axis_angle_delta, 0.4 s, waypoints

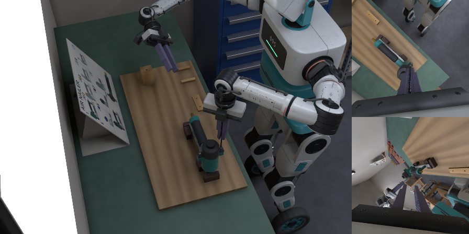R 510 -99 252, -15 94 -31, -70 -32 -63, 26. L 434 263 244, 1 0 -100, -79 62 -1, 3. Base. Camera 817 1167 1487, -16 -63 -76, -96 27 -3

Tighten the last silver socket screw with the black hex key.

right position: 0.0 0.0 0.0
left position: 0.0 0.1 -0.1; rotation: 0.00 0.01 -1.00 51.9; gripper: 0.4
base: 0.0 0.0 0.0
